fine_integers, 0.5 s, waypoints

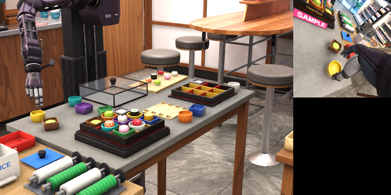R 318 -644 81, 0 1 -100, 80 -61 0, 65, tips 12 0 105, 20 78 105, 6 78 105, -8 34 56, -18 33 50. Base. Camera 1602 -1562 607, -59 74 -32, 78 62 -1
31757,-64358,8149,-28111,-13935,-75,6498,1249,16,10450,2004,7773,10547,562,7776,10548,-797,3396,5568,-1817,3280,5008,0,0,0

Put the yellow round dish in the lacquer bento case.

31224,-65844,6021,-28209,-13846,-35,6530,1253,-51,10445,2000,7759,10541,559,7793,10549,-796,3389,5519,-1807,3281,5018,-5,9,-5
